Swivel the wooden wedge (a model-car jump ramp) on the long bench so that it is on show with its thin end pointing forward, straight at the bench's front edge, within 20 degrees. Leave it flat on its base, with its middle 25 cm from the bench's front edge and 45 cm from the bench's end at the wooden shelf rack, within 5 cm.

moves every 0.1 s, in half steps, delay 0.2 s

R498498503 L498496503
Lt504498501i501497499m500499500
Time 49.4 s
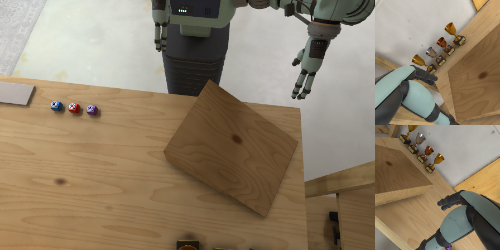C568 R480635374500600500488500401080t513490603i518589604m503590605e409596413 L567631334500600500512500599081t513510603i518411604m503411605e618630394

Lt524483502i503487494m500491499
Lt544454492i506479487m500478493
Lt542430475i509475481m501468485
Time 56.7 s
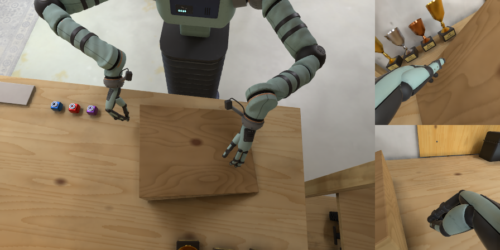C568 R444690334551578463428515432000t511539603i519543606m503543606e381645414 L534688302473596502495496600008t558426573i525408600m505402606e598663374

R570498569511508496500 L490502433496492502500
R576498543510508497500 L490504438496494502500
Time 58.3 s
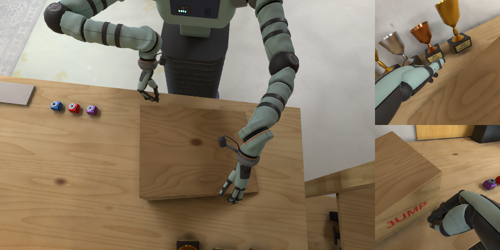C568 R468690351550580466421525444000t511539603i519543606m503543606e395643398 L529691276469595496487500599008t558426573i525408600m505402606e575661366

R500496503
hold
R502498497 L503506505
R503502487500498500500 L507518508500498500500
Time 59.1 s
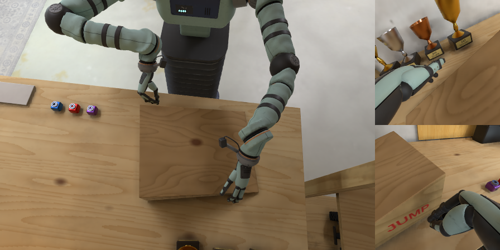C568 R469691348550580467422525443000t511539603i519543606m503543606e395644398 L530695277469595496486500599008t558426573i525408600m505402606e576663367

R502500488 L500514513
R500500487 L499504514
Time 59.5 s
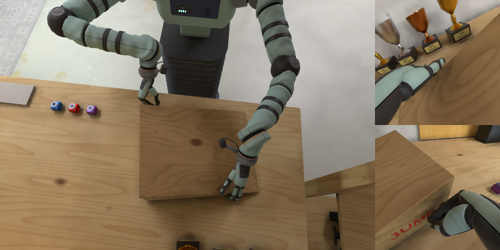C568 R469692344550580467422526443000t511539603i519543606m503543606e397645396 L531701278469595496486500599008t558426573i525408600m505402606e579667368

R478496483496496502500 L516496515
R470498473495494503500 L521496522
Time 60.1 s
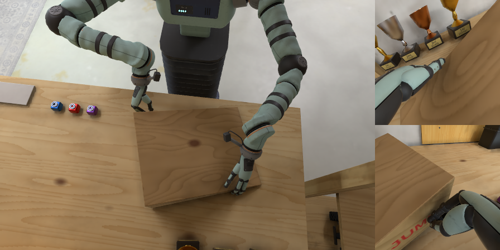C568 R463692335549580467424522439000t511539603i519542605m503543606e394646399 L535701284469595496487500599009t558426573i525407600m505402606e587669371

R459496442488482508500t500500499 L521496545502506501500
R463498440488484508500 L517498547502508501500i500503501
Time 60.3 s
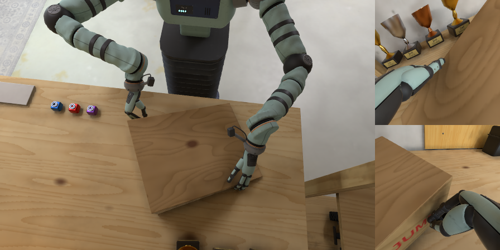C568 R456692328549581468428516432000t511539603i519542605m503543606e391647401 L539701289469595496488500599009t558426573i525406600m505402606e595671375

R467498438491488508500 L513498548501508498500
R470498438491492505500i501501500 L508496550501508498500
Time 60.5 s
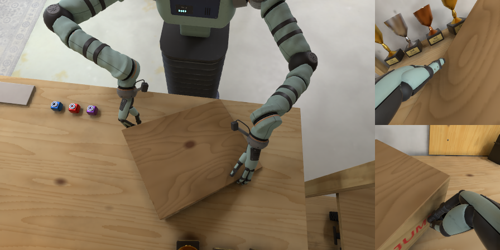C568 R452692321548582468433511427000t511538602i519542605m503543606e391648402 L541701294469595497491500600009t558426573i525407600m505402606e600671378

R473496435489494504500 L504496549502508501500e532494521
R478496434490500503500 L500498551502510501500i500503501
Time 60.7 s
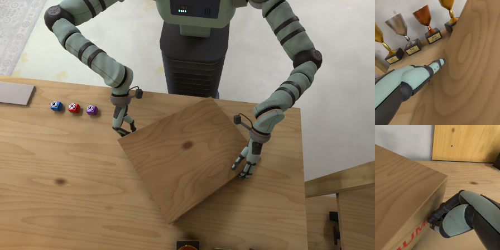C568 R449692316547582468435508424000t510538602i519541605m503543606e391649401 L542701298469595498493500600009t558426573i524407600m505402606e602672379

R481496434492506501500 L496498553502512501500
R486498435490510500500 L492498555502512501500i501503501
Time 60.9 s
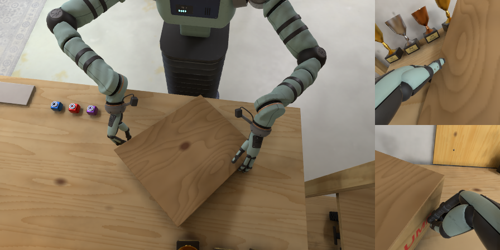C568 R446692308547582466437504422000t511538602i519541605m503543606e393650399 L543701303469595498496500600009t558426573i524407600m505402606e606671381

R490498433490512497500 L486496556501514498500i501503501
R495498432491514495500m501499499 L482496555501516498500
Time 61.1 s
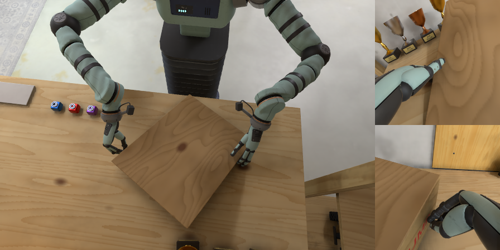C568 R443692298546581462435501424000t511538602i519541605m503543606e398652395 L542701310468595500501500600009t558426573i524407600m505402606e611671385

R498498435493514497500 L477498551502516501500i501503501
R501498442491512498500 L474498548502516501500
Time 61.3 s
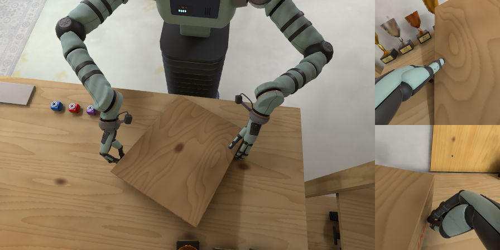C568 R442692292545579459433500426000t511538602i520542605m503543606e401653393 L541701315469595501504500600009t558426573i524408601m505402606e612670386

R503496451492510501500 L473496543502516501500i501502500
R504496460492506501500 L475496534500514500500i501501500
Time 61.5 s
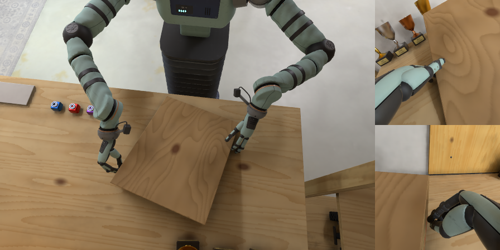C568 R441693285544578455429499429000t511538602i520542605m503543605e407655389 L539701320469595503510500599008t558426573i524409601m505402606e614670388

R504496470i499500500 L482496526500510500500
R502496481496502502500 L485496519500508500500i501499500
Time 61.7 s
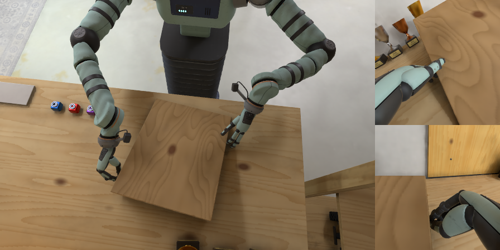C568 R441692279543576452427497432000t511538602i520542605m504543605e413656386 L536701325469595505516500599007t558426573i524410601m505402606e614671388

R502496491 L490496513
Ri500499500 Li501499499
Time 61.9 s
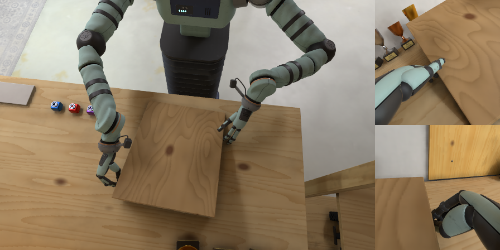C568 R442692275542575450427496432000t511538602i520543605m504543605e417657384 L534701328469595506520500598007t558426573i524410601m505402606e614671388

L498498503i501499499
hold
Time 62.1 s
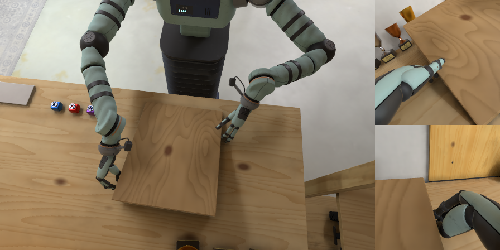C568 R442692273541575449426495433000t511538602i519543605m504543605e419657383 L533701329470595507522500598008t558426573i524410601m505402606e614671388

Li501498500
R491494508 L507492501
R472488516 L521482499
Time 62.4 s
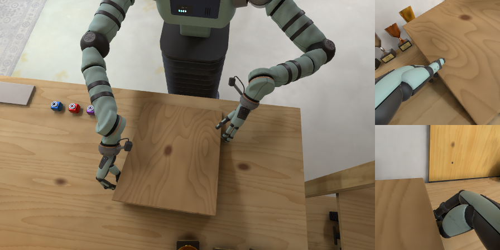C568 R442692273541575449426495433000t511538602i519543606m504543605e420657383 L533701329470595507522500598008t558426573i524409600m505402606e614671388

R453478529t499496501i500503500m499503501 L533468501i501491496m500490496
R444464548t499477504i501518503m499517504 L537454504i502483491m500481490
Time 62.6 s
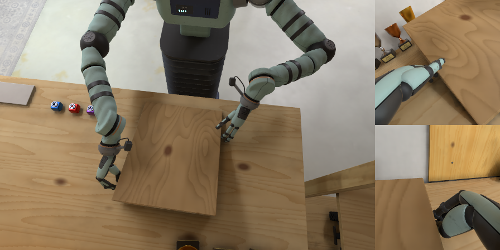C568 R440692274541575449426495433000t511538602i519543606m504543605e416656384 L534700329469595507522500598009t558426573i525408600m505402606e616669389

R445456559t499460503i501538501m499535503 L537442504i502480488m500477486
R454450563t501456499i501539499m500541499 L532436505i502482486m500480484
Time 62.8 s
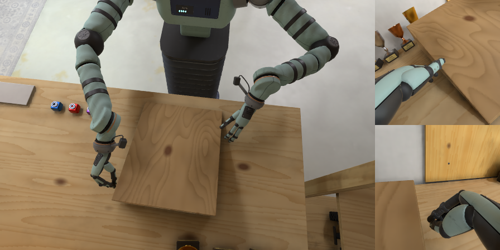C568 R435689277541575448426494433000t511536602i519544606m503545606e408654388 L538696329469595507522500598014t558426573i526403599m505396605e618666391

R466446568i498529496 L526432506i502486486m500484484
R475444570m501516497 L523432506i501491490m500490489
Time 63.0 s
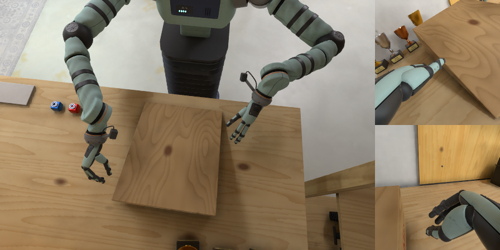C568 R431686282541575448426494433029t510519606i521560608m502559609e404653391 L542692329469595507522500598025t558426573i527392593m505384598e620664392

R480448563 L519438505
R487458551 L515448504
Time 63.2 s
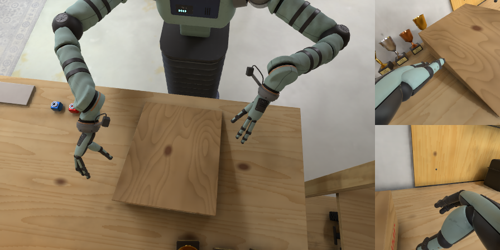C568 R426679291541575448426494433080t511492604i520586605m503586606e393647399 L545683329469595507522500598038t558426573i528380582m505371585e622657394

R494470536t501500500 L509464505
Ri499501500
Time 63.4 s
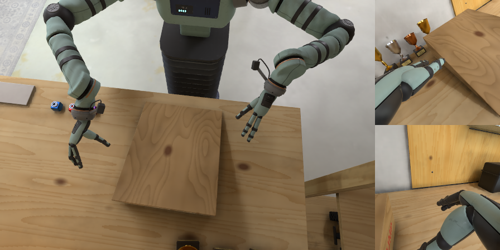C568 R424673297541575448426494433080t511489603i519588604m503590606e389644404 L547676330469595507522500598041t558426573i529377578m505368582e623653394

R499496504t501501501
L500498500
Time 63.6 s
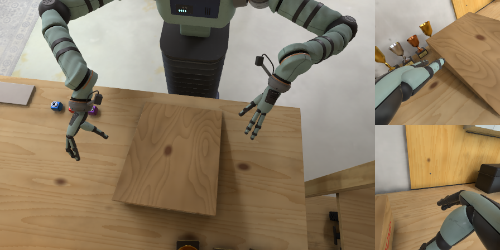C568 R424671300541575448426494433080t512489603i519589604m503590606e388643405 L548674330470595507522500598041t558426573i529377578m505368582e623652394

Rm500500499
hold
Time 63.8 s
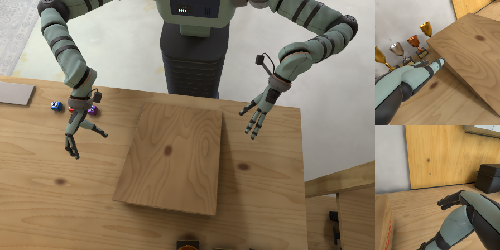C568 R424671300541575448426494433080t512489603i518589604m503590606e388643405 L548673330470595507522500598041t558426573i529377578m505368582e623652394

hold
hold
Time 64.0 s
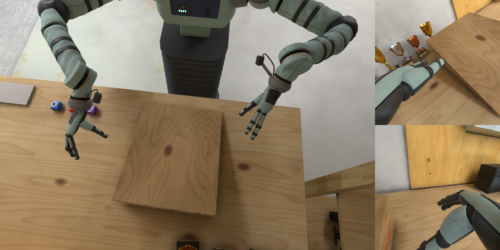C568 R424671300541575449426495433080t512489603i518589604m503590605e388643405 L548674330470595507522500598041t558426573i529377578m505368582e623652394

hold
R500496503
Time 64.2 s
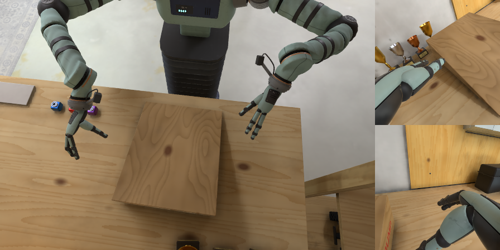C568 R424671300541575449426495433080t512490603i518589604m503590605e388643405 L548673330470595507522500598041t558426573i529377578m505368582e623652394

hold
hold
